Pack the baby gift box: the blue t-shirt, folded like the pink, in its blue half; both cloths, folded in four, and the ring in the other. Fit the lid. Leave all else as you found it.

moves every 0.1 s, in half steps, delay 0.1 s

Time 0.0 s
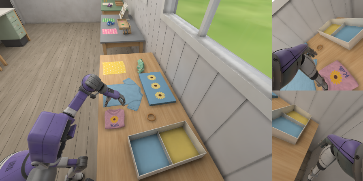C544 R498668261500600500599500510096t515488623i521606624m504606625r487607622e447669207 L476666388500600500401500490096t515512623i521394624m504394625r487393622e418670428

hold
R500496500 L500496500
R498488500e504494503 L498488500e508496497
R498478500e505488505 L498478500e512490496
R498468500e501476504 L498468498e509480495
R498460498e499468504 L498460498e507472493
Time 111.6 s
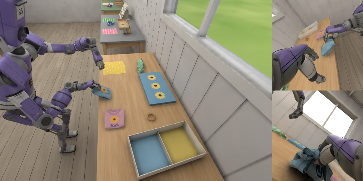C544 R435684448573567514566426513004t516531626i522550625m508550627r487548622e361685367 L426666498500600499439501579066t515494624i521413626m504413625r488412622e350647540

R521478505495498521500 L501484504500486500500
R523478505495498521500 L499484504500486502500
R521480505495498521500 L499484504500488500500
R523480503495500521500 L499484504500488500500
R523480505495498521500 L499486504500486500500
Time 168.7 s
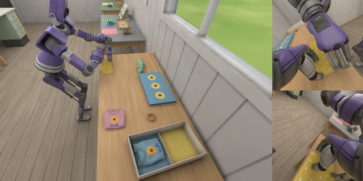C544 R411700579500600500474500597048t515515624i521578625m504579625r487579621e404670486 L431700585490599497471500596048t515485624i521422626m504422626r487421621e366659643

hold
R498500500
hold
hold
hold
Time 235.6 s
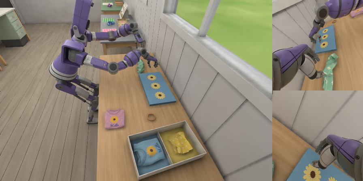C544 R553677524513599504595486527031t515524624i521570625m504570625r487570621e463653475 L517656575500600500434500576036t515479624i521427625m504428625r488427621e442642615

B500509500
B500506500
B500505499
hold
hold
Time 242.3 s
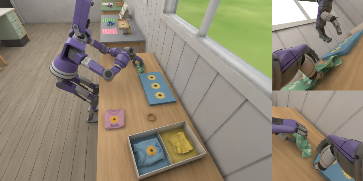C544 R516683530500600500591500540043t515517624i521576625m504576625r487577622e454665464 L521698559562571467437570533040t515481624i521425625m504426625r488425621e412686622

L517492494
L514488498
L510484501
L510480501
L509482505
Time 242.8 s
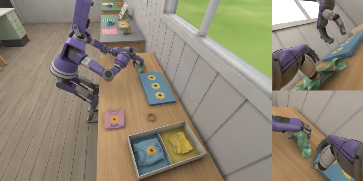C544 R516683530500600500591500541043t515517624i521576625m504576625r487577622e454665464 L525695558562571467437570533040t515481624i521425625m504426625r488425621e416684620

L507484507
L505488509
L505494507
hold
L500498502
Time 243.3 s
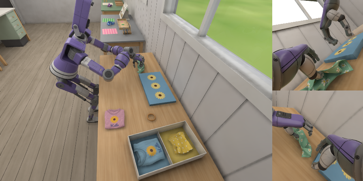C544 R516683530500600500591500541043t515517624i521576625m504576625r487577622e454665464 L526692559562571467437570533040t515481624i521425625m504426625r488425621e418682622

hold
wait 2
L502500502
L505500505
L508498511
L510498515
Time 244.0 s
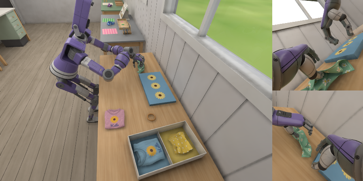C544 R516683530500600500591500541043t515517624i521576625m504576625r487577622e454665464 L527692560562571467437570533040t515481624i521425625m504426625r488425621e418681622

L510500515
L510500517
L508500515
L510498515
L508498511
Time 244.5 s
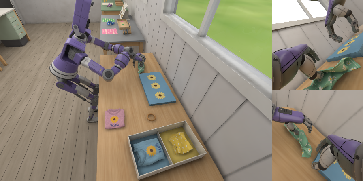C544 R516683530500600500591500541043t515517624i521576625m504576625r487577622e454665464 L530692564562571467437571533040t515481624i521425625m504426625r488425621e420677625

L505498509
hold
hold
L500502500
hold
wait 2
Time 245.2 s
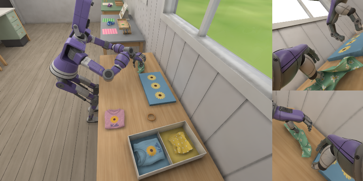C544 R516683530500600500591500541043t515517624i521576625m504576625r487577622e454665464 L531692566562571467437570533040t515481624i521425625m504426625r488425621e421675626

hold
Lt500494500i500504500m500505500r500505500
L502502502
Li500504500m500505500r500505500
L503502504t500495500i500504500m500505500r500505500
Lt500496500i500504500m500505500r500504500
L503502504t500496500i500504500m500505500r500505500
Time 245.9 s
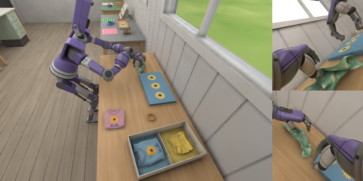C544 R516683530500600500591500541043t515517624i521576625m504576625r487577622e454665464 L531692567562571467437570533026t515474624i521431625m504433625r488433621e421675626

Lt500496500i500504500m500505500r500505500
L502502502t500496500i500504500m500505500r500505500
Lt500496500i500504500m500505500r500505500
L500502502t500495500i500504500m500505500r500505500
L501502504t500495500i500504500m500505500r500505500
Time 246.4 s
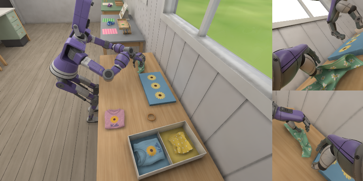C544 R516683530500600500591500541043t515517624i521576625m504576625r487577622e454665464 L531692567562571467437570533013t515468625i521437625m504441625r488440621e421674627

Lt500495500i500504500m500505500r500505500
L502500502t500495500i500504500m500505500r500505500
Lt500495500i500504500m500505500r500505500
Lt500495500i500505500m500505500r500505500
Lt500494500i500505500m500506500r500505500
